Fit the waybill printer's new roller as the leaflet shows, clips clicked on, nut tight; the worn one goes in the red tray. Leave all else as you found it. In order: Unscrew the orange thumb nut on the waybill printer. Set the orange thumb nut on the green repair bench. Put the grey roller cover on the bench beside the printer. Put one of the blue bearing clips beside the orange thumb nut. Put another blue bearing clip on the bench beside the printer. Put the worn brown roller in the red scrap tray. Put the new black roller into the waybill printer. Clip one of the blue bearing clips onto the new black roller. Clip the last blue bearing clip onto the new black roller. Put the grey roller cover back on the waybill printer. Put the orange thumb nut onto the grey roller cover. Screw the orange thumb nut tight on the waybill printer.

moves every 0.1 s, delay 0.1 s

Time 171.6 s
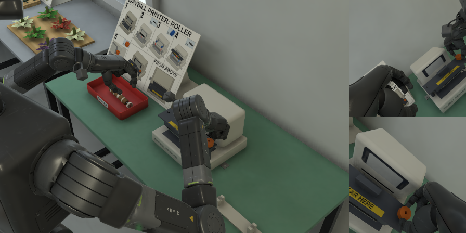C542 R529731486499600501585500552011t515529624i515566625m507543565r490541558l478540553e512713401 L466702515534594507416534458030t514476624i524431625m506431625r490460566l478461560e361706503

R500498500499517499500t500499500i501501500
R500499499499481499500t500499500i500502500
R501499499499454500500t501499500i500502500
R500499498500442500500t501498500i500503500
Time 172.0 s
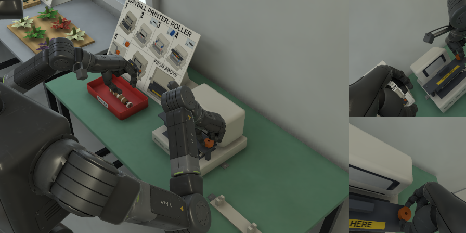C542 R529731486500600500588500547014t514527624i516568625m507543566r490541559l478540554e513713399 L465702515534594507416534458030t514476624i524431625m506431625r490460566l478461560e361706503

R500499498500439500500t500497500i500502500
R500499499501439500500
R500498500501439501500t500497500m500500503r500500502l501500501
R500498500501440501500i499501500m500500505l500500502
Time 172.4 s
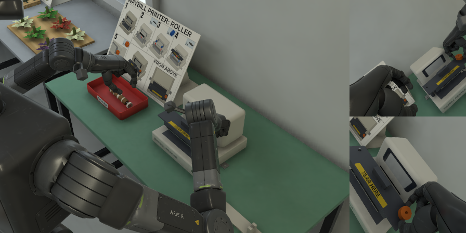C542 R529732486501600499526501597018t515524624i516570625m507543566r490541559l478540554e524706388 L466702515534594507416534458030t514476624i524431625m506431625r490460566l478461560e361706503

R500498499501441501500t500504500i499499500m500500507r500500507l501499505
R501498500501441501500i499497500
R500497500501445501500r500500504
R499497500501458501500t500503500i500496500
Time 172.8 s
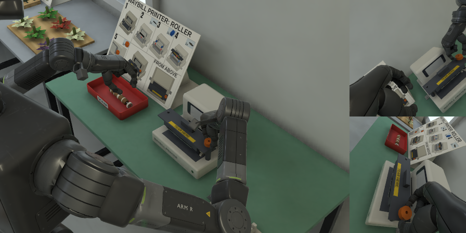C542 R529732486501600499448501586015t515527624i515569625m507543573r490540566l479539559e530697395 L466702515534594507416534458030t514476624i524431625m506431625r490460566l478461560e361706503

R498498500501473501500i500496500
R498499499500487500500t501503500i501497500
R499499499500495500500t501511497i502490497m500500498r500500498l500500498
Rt501518495i503484495m500500497r500500497
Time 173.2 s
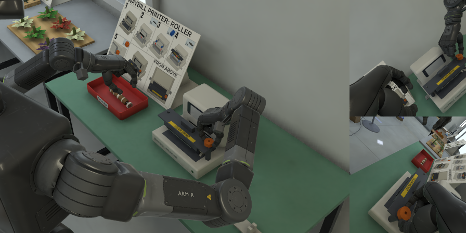C542 R529731486500600500423500564013t515527624i515567625m507543574r490540566l479539559e530695400 L466702515534594507416534458030t514476624i524431625m506431625r490460566l478461560e361706503

Rt502519494i503482494m500500497l501500497
R499498499t502519494i503482494m500500497r500500497
R499498499500515500500m500500497r500500497l501501498
R499499499500537500500m500500497l500500498
